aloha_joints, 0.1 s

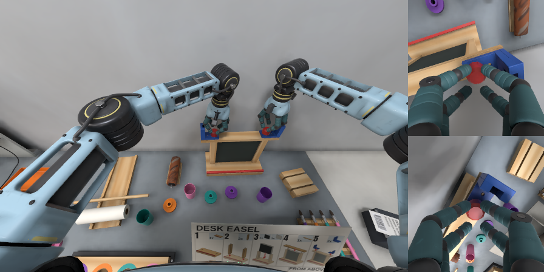R joints 98 46 -95 80 -87 92 1, 551 -277 289, 0 -5 -100, -84 -54 3, 12, tips 18 -14 131, 19 14 131, -19 14 131, -19 -14 131. L joints 93 -4 -89 55 -94 93 135, 541 -48 284, 8 5 -100, 25 97 7, 12, tips 19 14 131, 19 -14 131, -19 -14 131, -19 14 131. Torso joints 751. Base. Head 0 48. Camera 134 -2 689, 67 0 -75, 0 -100 0
[1.619, -0.072, -1.552, 0.964, -1.637, 1.616, 2.348, 0.11, 0.019, 0.014, 0.131, 0.019, -0.014, 0.131, -0.019, -0.014, 0.131, -0.019, 0.014, 0.131, 1.702, 0.797, -1.663, 1.399, -1.525, 1.613, 0.021, 0.11, 0.018, -0.014, 0.131, 0.019, 0.014, 0.131, -0.019, 0.014, 0.131, -0.019, -0.014, 0.131, 0.751, 0.000, 0.000, 0.000, 0.001, 0.837]

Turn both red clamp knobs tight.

[1.616, -0.069, -1.545, 0.969, -1.643, 1.619, 2.893, 0.11, 0.019, 0.014, 0.131, 0.019, -0.014, 0.131, -0.019, -0.014, 0.131, -0.019, 0.015, 0.131, 1.694, 0.797, -1.655, 1.400, -1.530, 1.614, -0.275, 0.11, 0.019, -0.014, 0.131, 0.019, 0.013, 0.131, -0.019, 0.014, 0.131, -0.019, -0.014, 0.131, 0.751, 0.000, 0.000, 0.000, 0.004, 0.837]
